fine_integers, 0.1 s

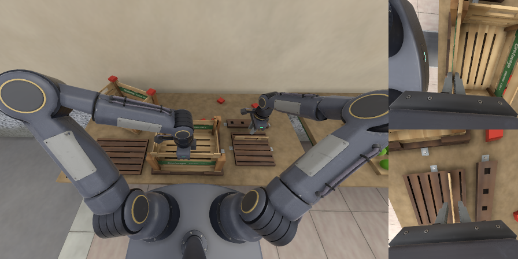R 473 -316 107, 0 0 -100, 100 -1 0, 24. L 284 41 192, 0 0 -100, 100 -1 0, 5. Base. Camera 44 0 746, 56 1 -83, 1 -100 0
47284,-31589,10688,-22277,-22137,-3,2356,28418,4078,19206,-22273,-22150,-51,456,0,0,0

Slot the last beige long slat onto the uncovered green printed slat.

46958,-32748,8877,-22276,-22132,6,2356,28393,4103,16927,-22272,-22140,-50,0,1,-4,0
